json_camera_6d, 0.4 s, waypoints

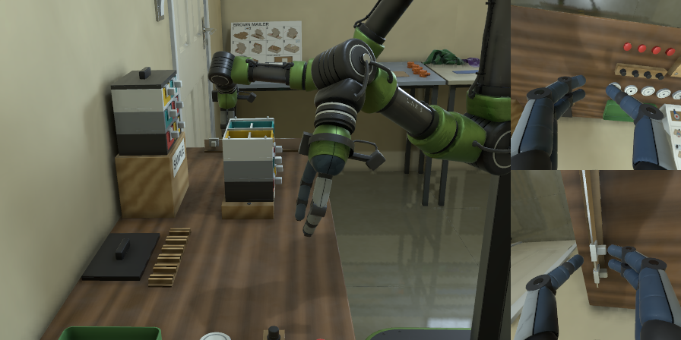R -78 -118 1687, 3 88 48, -5 48 -88, 35, tips 0 -27 146, 12 25 147, -12 25 147. L 82 75 842, -22 91 35, -4 36 -93, 29, tips 0 23 145, 12 -23 146, -12 -23 147. Base. Camera 542, -3 -94 -35
{"right": {"position": [-0.078, -0.118, 1.687], "rotation": [0.998, -0.006, -0.061, -0.051, 0.481, -0.876], "gripper": 0.035, "thumb": [0.000, -0.027, 0.146], "index": [0.012, 0.025, 0.147], "middle": [-0.012, 0.025, 0.147]}, "left": {"position": [0.082, 0.075, 0.842], "rotation": [0.976, 0.215, 0.043, -0.037, 0.355, -0.934], "gripper": 0.029, "thumb": [0.000, 0.023, 0.145], "index": [0.012, -0.023, 0.146], "middle": [-0.012, -0.023, 0.147]}, "base": [0.000, 0.000, 0.000]}

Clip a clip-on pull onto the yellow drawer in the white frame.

{"right": {"position": [-0.078, -0.096, 1.695], "rotation": [0.998, -0.006, -0.061, -0.051, 0.480, -0.876], "gripper": 0.036, "thumb": [0.000, -0.027, 0.146], "index": [0.012, 0.026, 0.146], "middle": [-0.012, 0.026, 0.147]}, "left": {"position": [0.082, 0.075, 0.842], "rotation": [0.976, 0.215, 0.043, -0.037, 0.356, -0.934], "gripper": 0.029, "thumb": [0.000, 0.024, 0.145], "index": [0.012, -0.023, 0.146], "middle": [-0.012, -0.023, 0.147]}, "base": [0.000, 0.000, 0.000]}
